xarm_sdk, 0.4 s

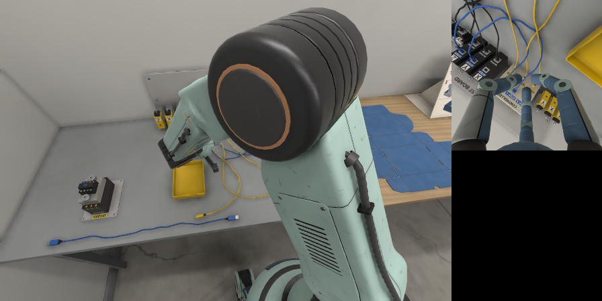R 487 200 985, 61 -31 -72, 16 95 -27, 18, tips 0 -18 147, 15 8 146, -15 8 146. Base. Head -8 54. Camera 43 200 1542, 58 -8 -81, -14 -99 0
arm.set_servo_cartesian([486.6, 199.7, 985.1, -159.4, 39.3, -176.3])
arm.set_gripper_position(109)
arm.move_thumb(0.0, -17.8, 146.7)
arm.move_index(14.5, 8.4, 146.4)
arm.move_middle(-14.7, 8.0, 146.2)
base.move(0.0, 0.0, 0.0)
head.move(-8.0, 53.9)

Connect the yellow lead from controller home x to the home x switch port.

arm.set_servo_cartesian([463.8, 203.1, 981.0, -178.8, 33.5, -208.4])
arm.set_gripper_position(111)
arm.move_thumb(0.0, -18.0, 145.8)
arm.move_index(14.3, 8.5, 146.0)
arm.move_middle(-15.1, 8.3, 145.8)
base.move(0.2, 0.0, 0.0)
